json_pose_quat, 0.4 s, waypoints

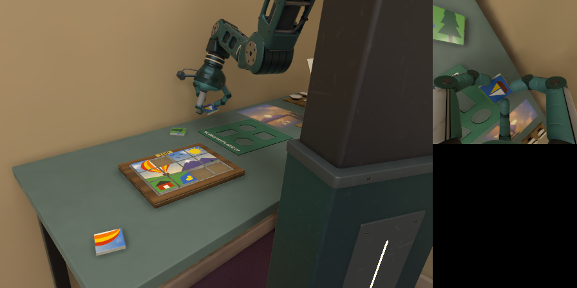R 531 49 67, 41 -4 -91, 70 -63 34, 41, tips 0 -34 139, 17 10 132, -29 17 138. Base. Camera -409 350 376, 85 -31 -42, -33 -94 4
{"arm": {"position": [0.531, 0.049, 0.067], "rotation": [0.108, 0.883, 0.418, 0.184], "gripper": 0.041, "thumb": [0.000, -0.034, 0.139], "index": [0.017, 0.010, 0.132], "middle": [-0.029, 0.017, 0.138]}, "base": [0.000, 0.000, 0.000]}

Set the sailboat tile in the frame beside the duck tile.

{"arm": {"position": [0.533, 0.065, 0.068], "rotation": [0.116, 0.810, 0.538, 0.204], "gripper": 0.027, "thumb": [0.000, -0.023, 0.133], "index": [0.017, 0.009, 0.132], "middle": [-0.017, 0.009, 0.132]}}
